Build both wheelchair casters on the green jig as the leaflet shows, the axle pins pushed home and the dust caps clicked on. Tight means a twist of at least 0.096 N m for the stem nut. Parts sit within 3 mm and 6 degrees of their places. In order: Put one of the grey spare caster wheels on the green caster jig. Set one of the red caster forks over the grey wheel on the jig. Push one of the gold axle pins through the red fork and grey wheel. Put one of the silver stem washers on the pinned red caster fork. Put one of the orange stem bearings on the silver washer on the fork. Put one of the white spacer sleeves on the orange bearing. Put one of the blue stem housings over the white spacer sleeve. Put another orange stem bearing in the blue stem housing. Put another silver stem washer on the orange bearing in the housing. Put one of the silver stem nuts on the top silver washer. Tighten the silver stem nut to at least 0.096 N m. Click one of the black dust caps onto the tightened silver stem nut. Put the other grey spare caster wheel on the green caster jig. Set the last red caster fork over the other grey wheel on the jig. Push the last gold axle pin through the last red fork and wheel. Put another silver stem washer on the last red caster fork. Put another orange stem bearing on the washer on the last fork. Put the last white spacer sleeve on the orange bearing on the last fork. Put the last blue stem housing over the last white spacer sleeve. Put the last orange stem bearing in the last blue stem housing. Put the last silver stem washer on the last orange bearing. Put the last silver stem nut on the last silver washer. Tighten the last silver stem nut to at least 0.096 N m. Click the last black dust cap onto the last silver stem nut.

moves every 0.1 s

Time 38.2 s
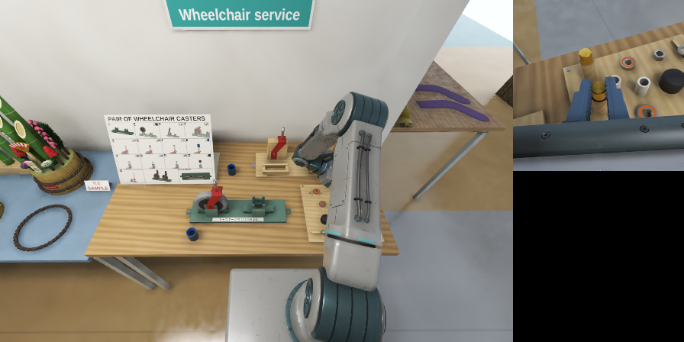C551 R595685380584550477474499404016e558579352 E500551

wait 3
R500492500
R500483500
R500471499
R499463499e502472486
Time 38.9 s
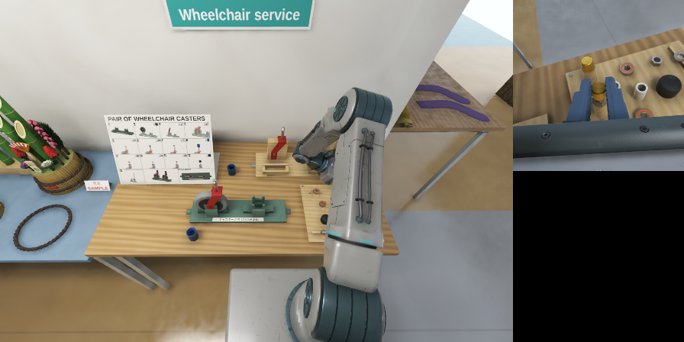C551 R595679380584550477474499403016e557574350 E500551

R494460498502501501500e501469483
R486464493504504503500e499468481
R467474485509508507500e494467479
R449483477514511510500e491466478
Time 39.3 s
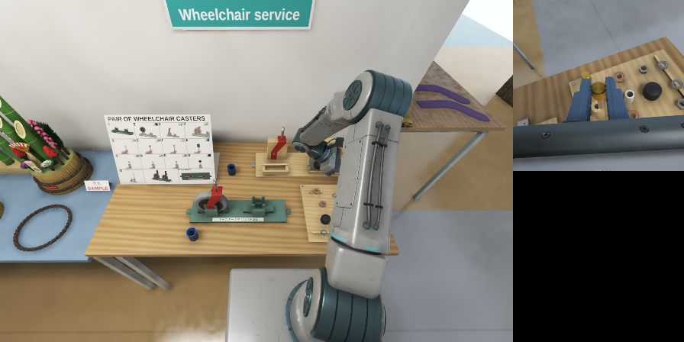C551 R589665378580555476469504405016e557561342 E500551

R437490473517513513500e489467477
R434492472518514514500e489468475
R434493471518515515500
R433494471518515515500
